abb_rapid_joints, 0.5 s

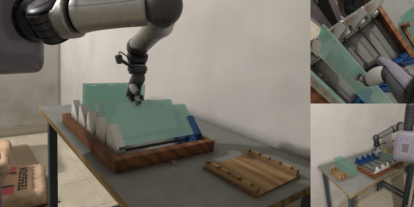R joints 129 73 36 131 -94 -79 -13, 312 -268 907, -30 -65 -70, 27 65 -71, 0, tips 13 34 104, 20 44 105, 5 44 105, -8 37 47. Torso joints 782. Base. Camera -372 -753 1113, 83 51 -22, 54 -84 7
MoveAbsJ [129.3,73.0,35.5,130.6,-93.7,-79.2,-13.3], vmax, fine, tool0;
g_MoveTo 0.0;
Set_thumb [12.7,33.5,103.9];
Set_index [19.8,44.1,105.5];
Set_middle [5.2,44.4,104.7];
Set_ring [-8.3,36.6,46.6];
Set_torso [781.8];
Set_base [0.0,0.0,0.0];

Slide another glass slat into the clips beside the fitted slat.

MoveAbsJ [129.3,73.1,35.4,130.6,-93.8,-79.3,-13.3], vmax, fine, tool0;
g_MoveTo 8.0;
Set_thumb [12.7,27.9,104.5];
Set_index [20.1,50.0,105.9];
Set_middle [5.6,50.1,105.1];
Set_ring [-8.3,36.7,46.6];
Set_base [0.1,0.1,0.0];
